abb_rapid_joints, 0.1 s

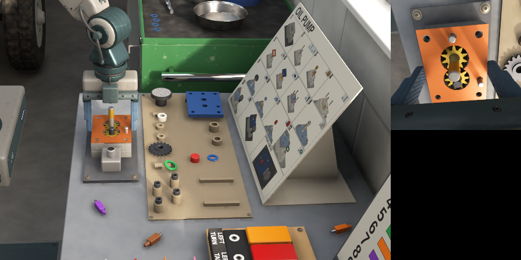R joints 4 9 -22 122 5 49 -119, 410 -164 53, 1 -1 -100, 100 0 1, 84. Torso joints 421. Base. Camera 431 -1311 766, 12 84 -53, 99 -11 5
MoveAbsJ [4.5,9.4,-22.3,122.1,4.5,48.8,-119.3], vmax, fine, tool0;
g_MoveTo 83.7;
Set_torso [421.0];
Set_base [0.0,0.0,0.0];

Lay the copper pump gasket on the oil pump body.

MoveAbsJ [4.6,9.4,-22.4,122.1,4.6,48.8,-119.5], vmax, fine, tool0;
g_MoveTo 98.7;
